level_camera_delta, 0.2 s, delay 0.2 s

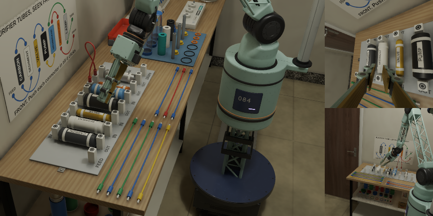R -181 929 1329, -41 76 -51, 28 63 72, 24. Base. Camera 1075, 3 59 81, 100 -5 0

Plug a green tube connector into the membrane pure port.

R512505391465531468500
